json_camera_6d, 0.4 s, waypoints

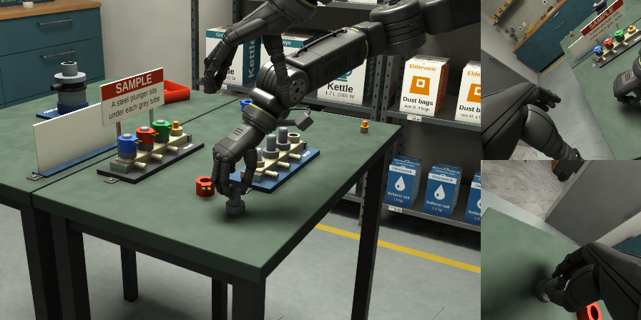R -8 53 960, -2 93 37, -86 18 -48, 11, tips 13 27 103, 19 51 105, 5 51 105, -9 34 54, -18 33 48. L 13 -97 741, -2 93 37, 95 13 -29, 81, tips 13 10 103, 18 -89 104, 3 -90 105, -11 -90 102, -24 -88 86. Base. Camera 447, 2 -93 -37
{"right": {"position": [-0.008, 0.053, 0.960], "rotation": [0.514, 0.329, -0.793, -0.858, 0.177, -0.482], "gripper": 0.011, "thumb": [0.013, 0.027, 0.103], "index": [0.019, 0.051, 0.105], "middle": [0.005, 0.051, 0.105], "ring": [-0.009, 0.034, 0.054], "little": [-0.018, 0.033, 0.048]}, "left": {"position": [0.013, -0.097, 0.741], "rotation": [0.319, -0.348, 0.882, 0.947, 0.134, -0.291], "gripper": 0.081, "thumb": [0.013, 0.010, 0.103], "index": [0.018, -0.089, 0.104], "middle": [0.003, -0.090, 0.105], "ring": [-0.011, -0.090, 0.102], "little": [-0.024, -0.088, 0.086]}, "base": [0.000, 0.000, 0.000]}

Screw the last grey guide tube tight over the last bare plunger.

{"right": {"position": [0.005, 0.002, 0.978], "rotation": [0.719, 0.265, -0.642, -0.694, 0.259, -0.671], "gripper": 0.000, "thumb": [0.015, 0.045, 0.097], "index": [0.019, 0.041, 0.102], "middle": [0.005, 0.041, 0.101], "ring": [-0.009, 0.034, 0.051], "little": [-0.017, 0.033, 0.045]}, "left": {"position": [0.013, -0.097, 0.741], "rotation": [0.319, -0.348, 0.882, 0.947, 0.134, -0.290], "gripper": 0.081, "thumb": [0.013, 0.010, 0.103], "index": [0.018, -0.089, 0.104], "middle": [0.003, -0.090, 0.105], "ring": [-0.011, -0.090, 0.102], "little": [-0.024, -0.088, 0.086]}, "base": [0.000, 0.000, 0.000]}
